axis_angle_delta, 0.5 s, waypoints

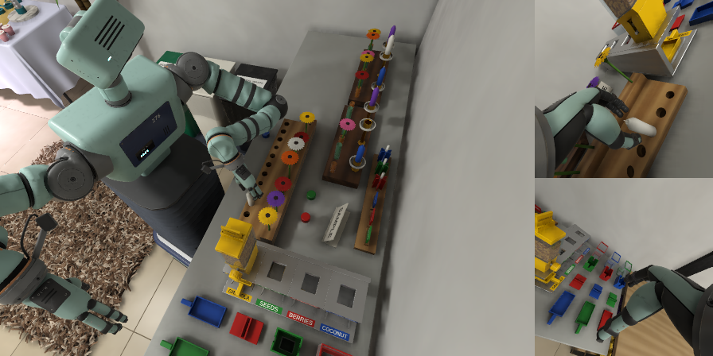R 429 -366 392, -2 6 -100, 100 -2 -2, 81, tips 13 -10 103, 18 89 104, 3 90 105. L 396 66 102, 0 1 -100, -99 13 0, 41, tips 12 -12 104, 18 -66 105, 3 -66 105. Base. Camera 746 -256 898, -35 42 -84, 84 54 -7

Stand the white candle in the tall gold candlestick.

right position: 0.0 0.0 0.0; rotation: 0.80 0.60 0.04 0.1; thumb: 0.0 0.0 0.0; index: 0.0 0.0 0.0
left position: 0.0 0.0 -1.0; rotation: -0.69 -0.24 -0.68 0.7; gripper: 3.4; thumb: 0.1 -0.6 0.0; index: 0.0 0.5 0.0; middle: 0.0 0.5 0.0
base: 0.0 0.0 0.0
